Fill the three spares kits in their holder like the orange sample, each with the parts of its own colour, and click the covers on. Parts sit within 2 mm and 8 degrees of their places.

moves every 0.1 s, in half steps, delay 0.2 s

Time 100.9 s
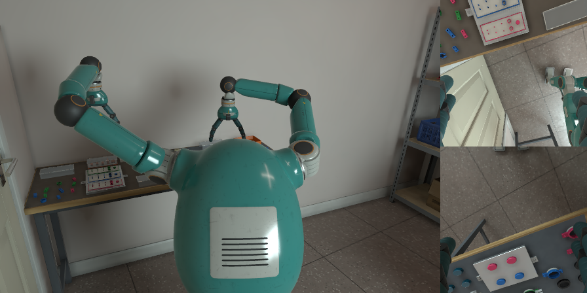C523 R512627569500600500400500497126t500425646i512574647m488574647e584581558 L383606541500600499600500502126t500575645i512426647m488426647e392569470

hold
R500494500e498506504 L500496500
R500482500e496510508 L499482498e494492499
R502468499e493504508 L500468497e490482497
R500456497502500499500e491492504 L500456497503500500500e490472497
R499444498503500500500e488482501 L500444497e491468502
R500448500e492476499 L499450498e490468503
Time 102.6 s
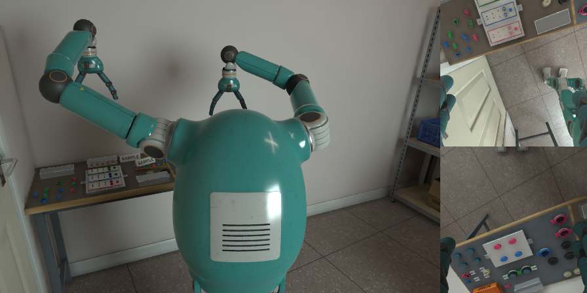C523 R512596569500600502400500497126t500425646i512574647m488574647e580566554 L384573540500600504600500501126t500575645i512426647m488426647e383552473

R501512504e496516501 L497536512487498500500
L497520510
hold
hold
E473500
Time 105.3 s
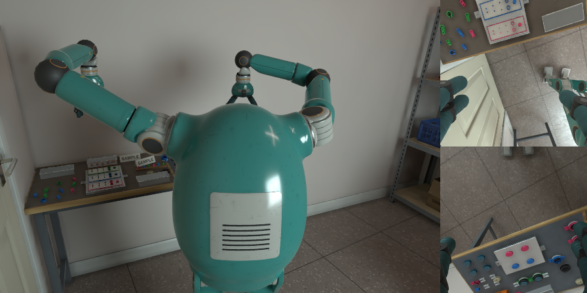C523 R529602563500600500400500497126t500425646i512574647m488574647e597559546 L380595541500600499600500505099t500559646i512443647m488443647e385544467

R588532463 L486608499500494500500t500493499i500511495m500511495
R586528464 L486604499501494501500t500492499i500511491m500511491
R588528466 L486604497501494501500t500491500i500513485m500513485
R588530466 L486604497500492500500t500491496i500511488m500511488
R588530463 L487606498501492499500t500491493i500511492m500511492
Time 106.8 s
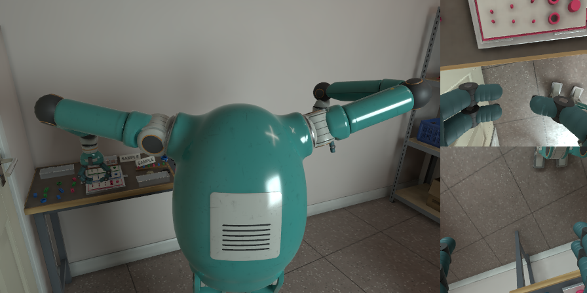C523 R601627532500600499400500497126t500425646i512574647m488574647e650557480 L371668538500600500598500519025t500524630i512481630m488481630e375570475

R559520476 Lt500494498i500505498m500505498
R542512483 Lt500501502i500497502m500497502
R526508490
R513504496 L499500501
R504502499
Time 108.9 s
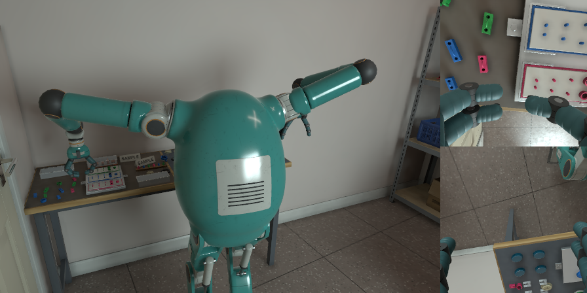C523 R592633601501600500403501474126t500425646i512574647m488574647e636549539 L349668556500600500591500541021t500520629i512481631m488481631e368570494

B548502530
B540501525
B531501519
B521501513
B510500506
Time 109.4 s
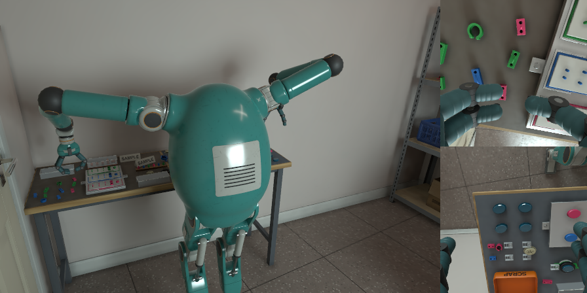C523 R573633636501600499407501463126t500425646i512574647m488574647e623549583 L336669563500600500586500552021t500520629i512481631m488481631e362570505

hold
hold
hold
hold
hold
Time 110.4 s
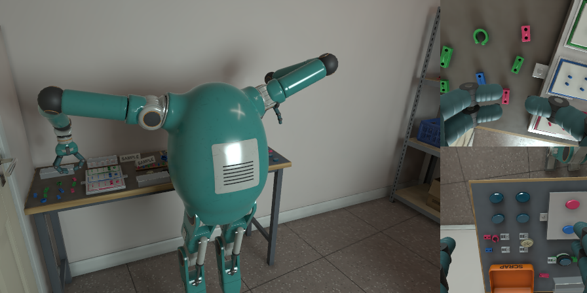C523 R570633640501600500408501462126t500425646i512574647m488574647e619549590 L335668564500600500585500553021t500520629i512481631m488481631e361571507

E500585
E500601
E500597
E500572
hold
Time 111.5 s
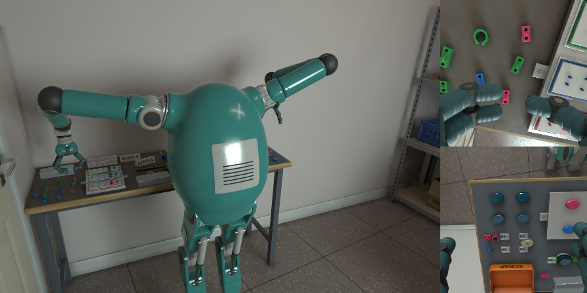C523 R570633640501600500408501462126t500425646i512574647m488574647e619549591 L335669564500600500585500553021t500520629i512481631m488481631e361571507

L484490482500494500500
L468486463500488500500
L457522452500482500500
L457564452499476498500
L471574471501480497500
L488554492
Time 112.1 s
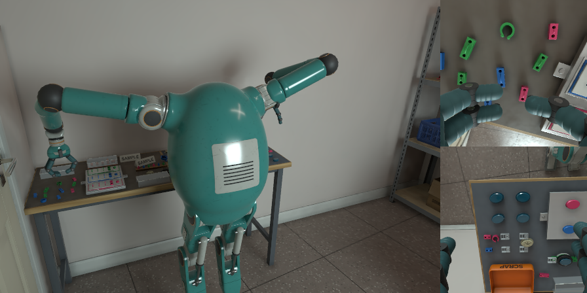C523 R570633640501600500408500462126t500425646i512574647m488574647e619549590 L328671556500600500579500562021t500520629i512481631m488481631e362568505

L499528498499498503500
L502508499
hold
hold
L500502500
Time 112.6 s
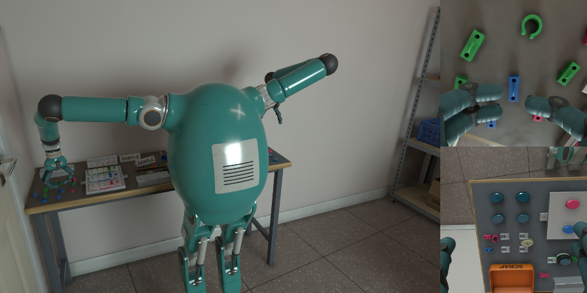C523 R570633640501600500408501462126t500425646i512574647m488574647e619549590 L325681553500600500574500567021t500520629i512481631m488481631e360577506

L500504500
L500508500500498500500
L500512500
L500512500
L500512500502498499500
L500510500
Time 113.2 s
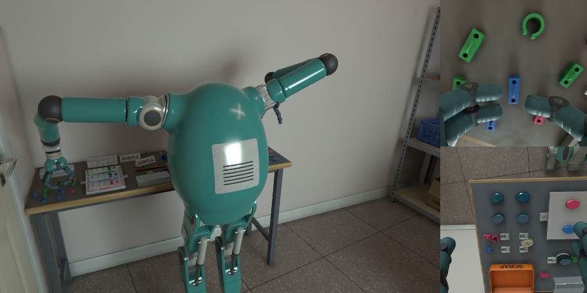C523 R570633640501600500408501462126t500425646i512574647m488574647e619549591 L325683553500600500574500567021t500520629i512481631m488481631e360578506

L499510498
L499512498
L500512500
L500512500500498500500
L500510500
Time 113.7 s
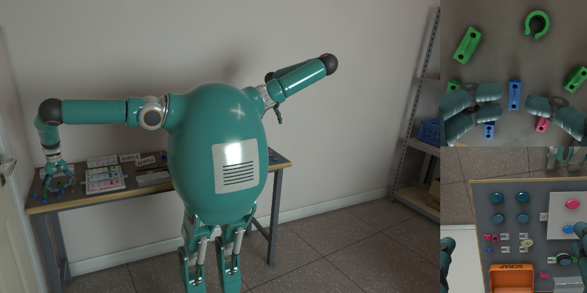C523 R570633640501600500408501462126t500425646i512574647m488574647e619549591 L325686553500600501573500568021t500520629i512481631m488481631e360581506

L500510500
L501510502
L501508502
L500500500
hold
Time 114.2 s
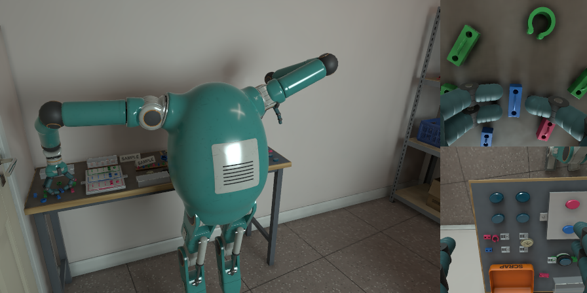C523 R570633640501600500408501462126t500425646i512574647m488574647e619549591 L325688553500600500573500569021t500520629i512482630m488482630e360583506

L500500500
hold
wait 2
Lt500494500i500505500m500505500
hold
Li500505500m500505500
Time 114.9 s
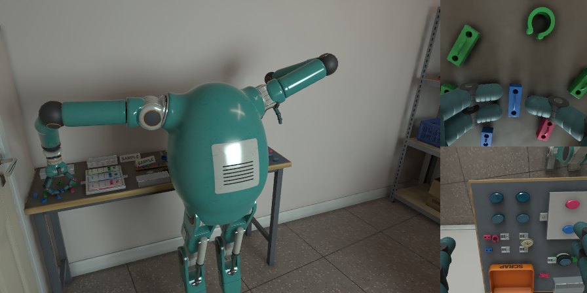C523 R570633640501600500408501462126t500425646i512574647m488574647e619549591 L325688553500600500573500569021t500520629i512481631m488481631e360583506

Lt500497500i500505500m500505500
Lt500498500i500505500m500505500
Lt500502500i500505500m500505500
Lt500500499i500501499m500501499
Lt500498498
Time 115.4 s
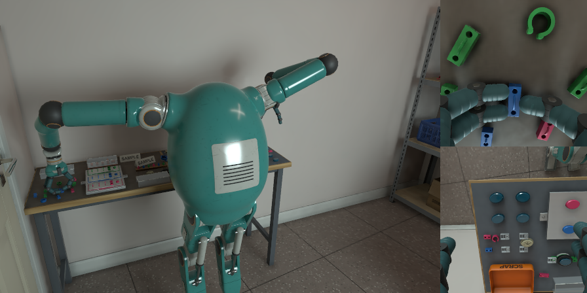C523 R570633640501600500408501462126t500425646i512574647m488574647e619549591 L325688553500600500573500569009t500514630i512488631m488488631e360583506

L500500500
L500492500t500496499i500502499m500502499
L500486500
L500480500
L500480500t500498499
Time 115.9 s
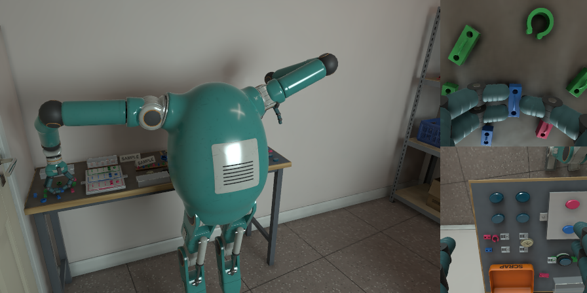C523 R570633640501600500408501462126t500425646i512574647m488574647e619549591 L325687553500600501573500569009t500514629i512488631m488488630e360582506

L500488500
hold
hold
L503486501498502501500
L509470505498506501500
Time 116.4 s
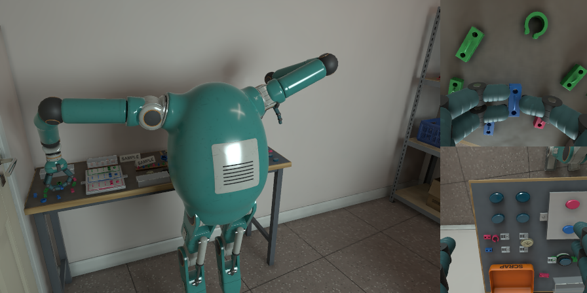C523 R570633640501600500408501462126t500425646i512574647m488574647e619549591 L325684553500600501573500569009t500514629i512488631m488488630e360579506

L527460519500510500500
L549460532500514500500
L567468544500518500500
L576480552500522500500
L582492556500524500500
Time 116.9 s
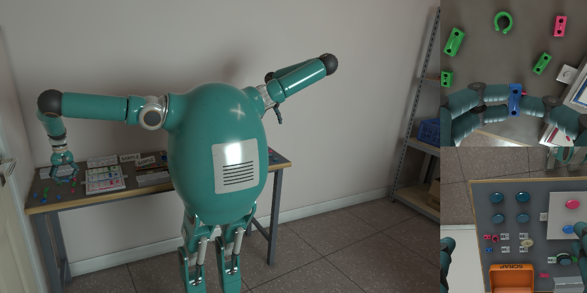C523 R570633640501600500408501462126t500425646i512574647m488574647e619549591 L333675558499600500579501562009t500514629i512488631m488488630e361573506

L585498557499526498500
L585502557499524498500
L580508555500522500500
L568516546500518500500
L553522535500512500500
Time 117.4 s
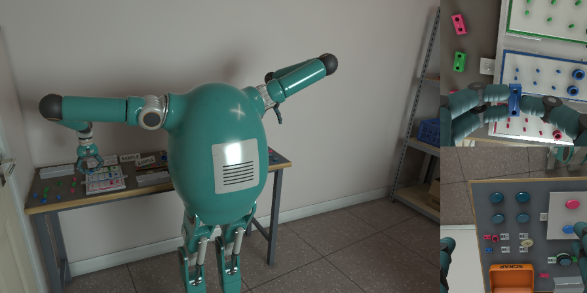C523 R570633640501600500408501462126t500425646i512574647m488574647e619549591 L356674574500600500590500543009t500514629i512488631m488488630e359577509

L530524521500506500500
L511524506
L503514501500502500500
L500506500
hold
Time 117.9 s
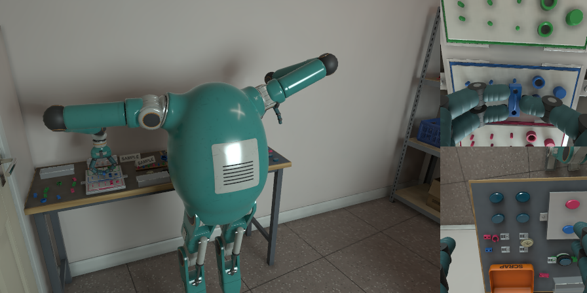C523 R570633640501600500408501462126t500425646i512574647m488574647e619549591 L366680580500600499594500535009t500514629i512488631m488488630e358589514

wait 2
L500502500
L498506501500498500500
L498510501
L498510501500498500500
L500508500
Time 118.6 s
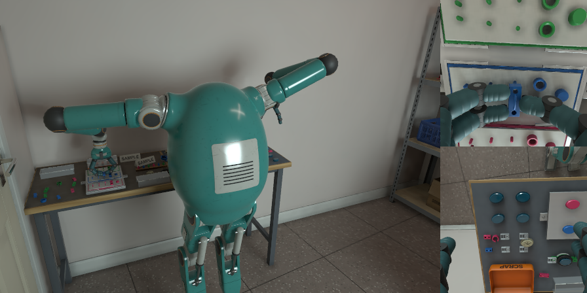C523 R570633640501600500408501462126t500425646i512574647m488574647e619549591 L365681580500600499594501535009t500514629i512488631m488488630e358590514

L502506499
L500506500
L500504500
L500502500
L500502500
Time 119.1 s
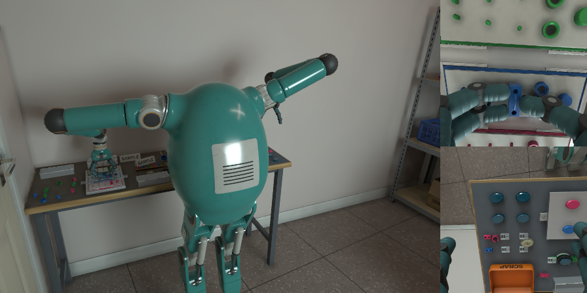C523 R570633640501600500408501462126t500425646i512574647m488574647e619549591 L365683580500600499593500536009t500514629i512488631m488488630e358591515

hold
hold
Lt500499499i500501500m500501500
Lt500499500i500500501m500501500
Lt500501500i500498500m500498500
Lt500503500i500497500m500497500
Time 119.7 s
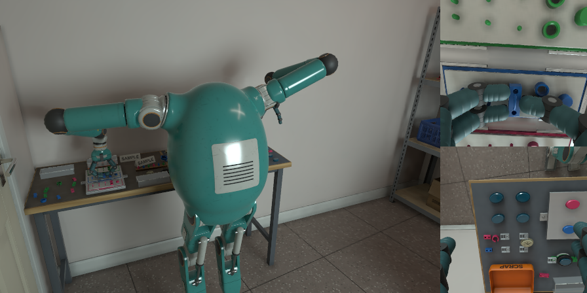C523 R570633640501600500408501462126t500425646i512574647m488574647e619549591 L365683580500600499593501536008t500514629i512489630m488488630e358592515

hold
hold
Lm500498500
Li500498501
L499492498i500497501
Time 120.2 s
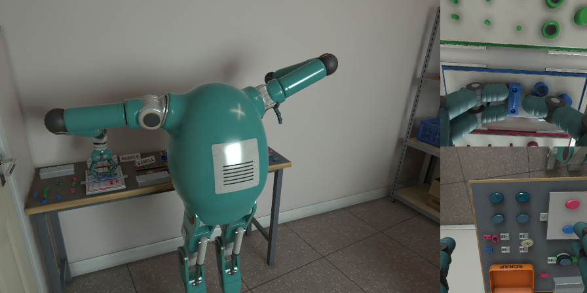C523 R570633640501600500408501462126t500425646i512574647m488574647e619549591 L365683580500600499593501536014t500517629i512487630m488486630e358592515

L497478497t500499500
L483472485502498499500t500502500i500495500m500496500
L464472465502494499500i500497500
L444480447500492500500
L433490434499490498500
L427498430499488498500
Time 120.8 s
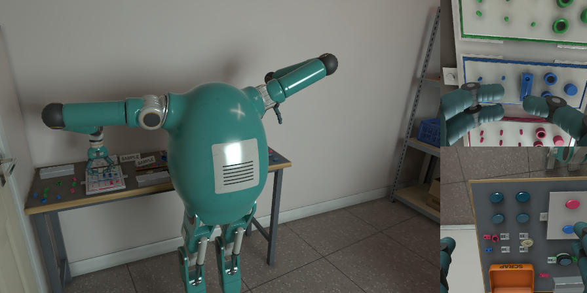C523 R570633640501600500408501462126t500425646i512574647m488574647e619549591 L361678576500600500593500538019t500518629i512482631m488483630e358584511

L427504430500488500500
L434512436500490500500
L447520448500492500500
L465524466
L483526485500498500500
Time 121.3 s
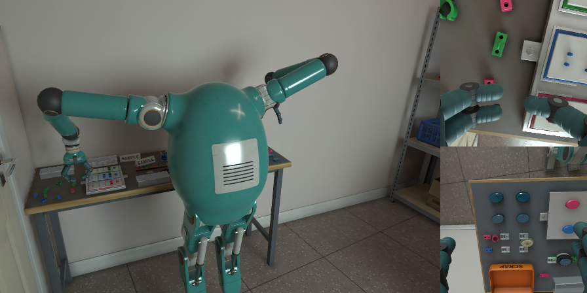C523 R570633640501600500408501462126t500425646i512574647m488574647e619549590 L342678558500600500588500547020t500519629i512482631m488481630e361571505

L497520497
L501510502
hold
hold
hold
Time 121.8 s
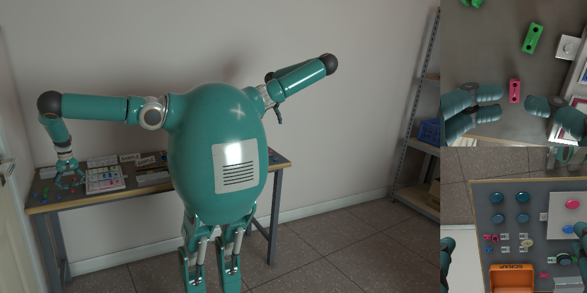C523 R570633640501600500408501462126t500425646i512574647m488574647e619549591 L338683554500600500587500549020t500519629i512482631m488481630e361574504

L500502500
L500504500500498500500
L500506500
L500508500
L500508500500498500500
L500508500
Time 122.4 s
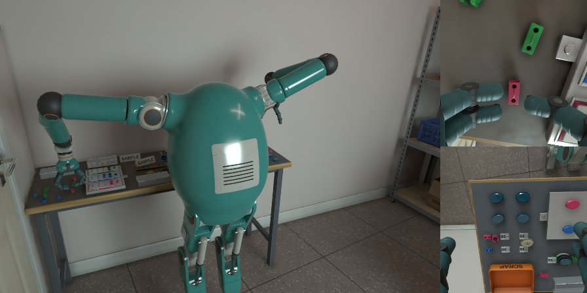C523 R570633640501600500408501462126t500425646i512574647m488574647e619549591 L338684554500600500587500550020t500519629i512482631m488481630e361575504

L500510500
L500510500
L500510500
L500512500
L500510500
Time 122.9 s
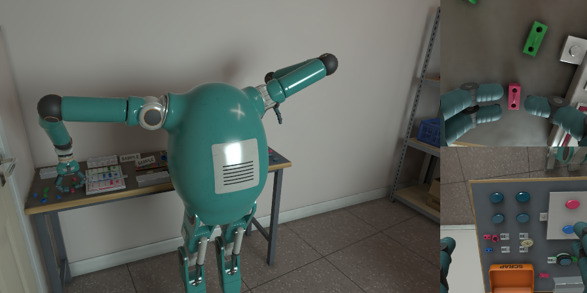C523 R570633640501600500408501462126t500425646i512574647m488574647e619549591 L338686554500600500586500551020t500519629i512482631m488481630e361577504

L500508500
L500508500
L500500500
Lm500500501
hold
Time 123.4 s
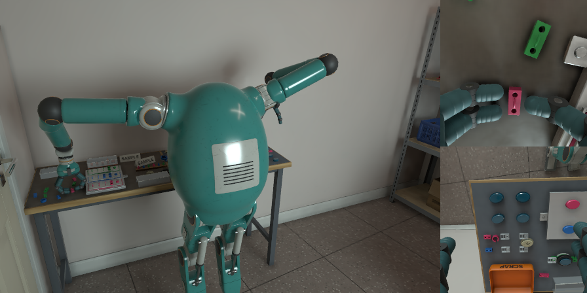C523 R570633640501600500408501462126t500425646i512574647m488574647e619549591 L338688554500600500586500550020t500519629i512482630m488481630e360579504

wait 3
Lt500496500i500504500m500504500
Lt500495500i500505500m500505500
Li500505500m500505500
Lt500497500i500505500m500505500
Lt500497500i500505500m500505500
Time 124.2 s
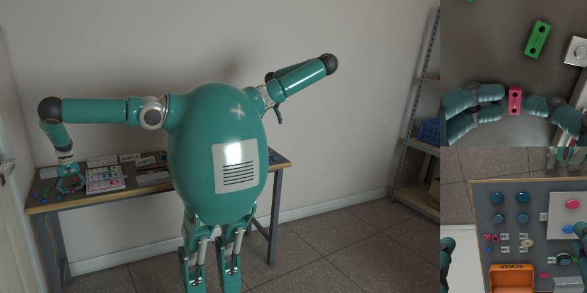C523 R570633640501600500408501462126t500425646i512574647m488574647e619549591 L338688554500600500586500550016t500517629i512484631m488484630e360579504

Lt500497500i500505500m500505500
Lt500501499i500500499m500500499
Lt500499498i500501499m500501499
L500500500
L500494500t500497498i500502499m500502499
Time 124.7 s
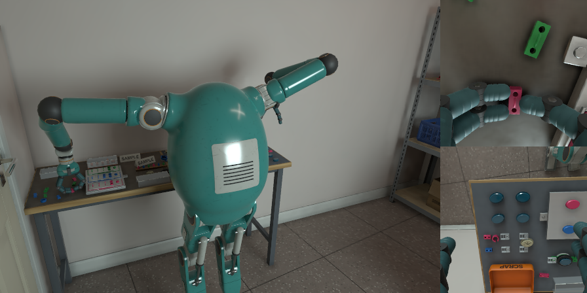C523 R570633640501600500408501462126t500425646i512574647m488574647e619549591 L338688554500600500586500550009t500514630i512489631m488488631e360579504

L500488500t500497499
L500482500
L500478500
L500486500
L500496500i500503499
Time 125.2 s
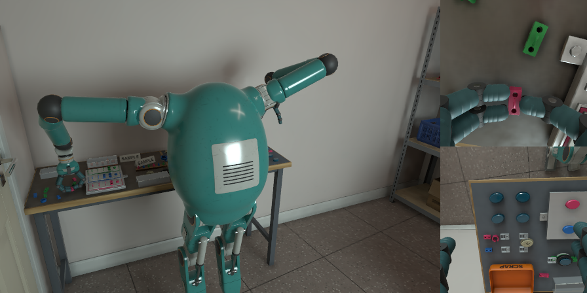C523 R570633640501600500408501462126t500425646i512574647m488574647e619549591 L338686554500600500586500551009t500514629i512488630m488488630e361577504

hold
hold
hold
L504484500
L512468502500502500500
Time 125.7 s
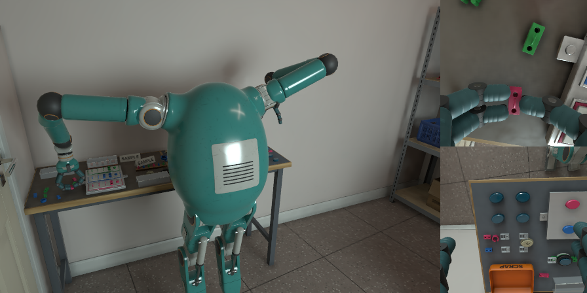C523 R570633640501600500408501462126t500425646i512574647m488574647e619549591 L338684554500600500586500550009t500514629i512489630m488488630e361575504

L537460507500508500500
L565464511500510500500
L586478517500512500500
L596494520500514500500
L586510517500512500500
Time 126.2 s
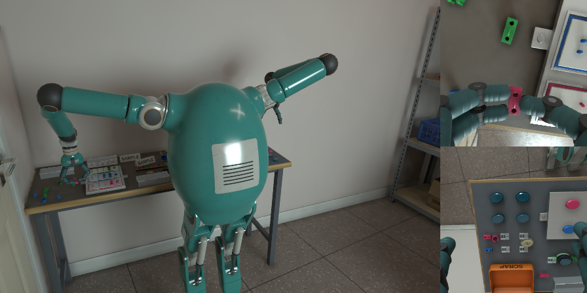C523 R570633640501600500408501462126t500425646i512574647m488574647e619549591 L346676555500600500589500546009t500514629i512489630m488488630e363566504

L568520514500510500500
L538524509
L515524505
L504516500
hold
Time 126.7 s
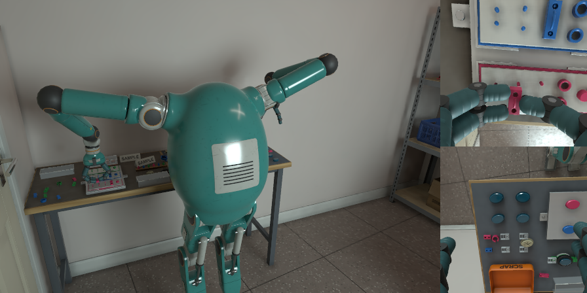C523 R570633640501600500408501462126t500425646i512574647m488574647e619549591 L366679559500600500593500537009t500514629i512489630m488488630e362570504

hold
hold
L498504501
L498506501500502500500
L500506500
L500506500
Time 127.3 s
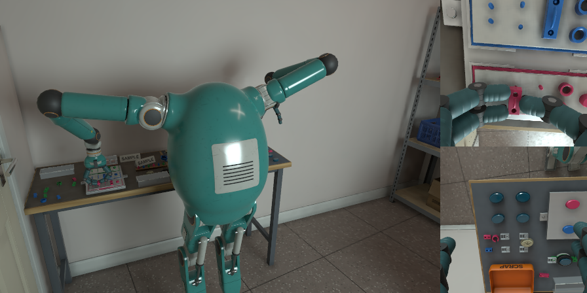C523 R570633640501600500408501462126t500425646i512574647m488574647e619549591 L366682559500600500593500538009t500514629i512489630m488488630e361573504

L500506500
L500504500
L500502500
L500502500
hold
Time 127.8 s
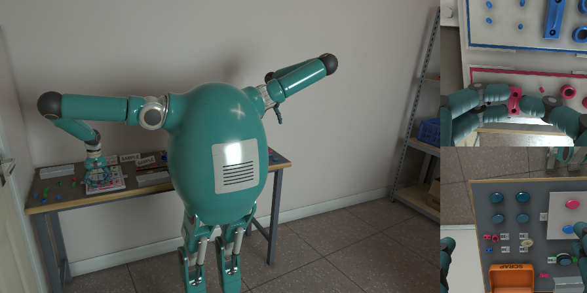C523 R570633640501600500408501462126t500425646i512574647m488574647e619549591 L366683559500600500593500537009t500514629i512489630m488488630e361574504

hold
hold
Lt500499500i500501500m500501500
Lt500500499i500501500m500501500
Lt500502500i500498500m500498500
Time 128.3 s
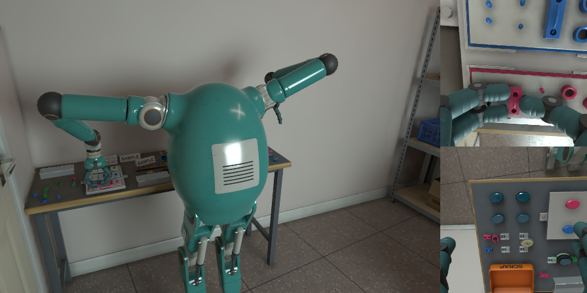C523 R570633640501600500408501462126t500425646i512574647m488574647e619549591 L366683559500600500593500537009t500514629i512489631m488488630e361575504

Lt500503500i500497500m500497500
Lt500502500
Lt500501500
L498492501i500499500
L496476501500504500500
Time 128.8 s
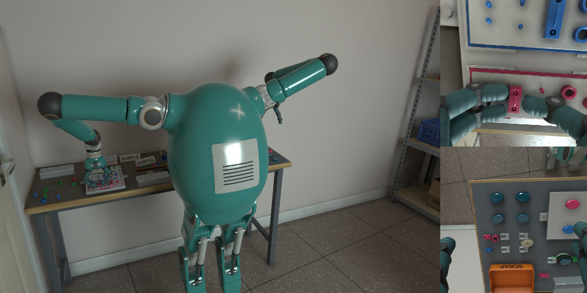C523 R570633640501600500408501462126t500425646i512574647m488574647e619549591 L366683559500600500593500537014t500517629i512486631m488485630e361575504

L479468513498518501500t500506500i500491500m500493500
L451472528494534500500
L426480540492550501500t500506500i500493500m500494500
L413490547490564502500m500497500
L408496549489572504500
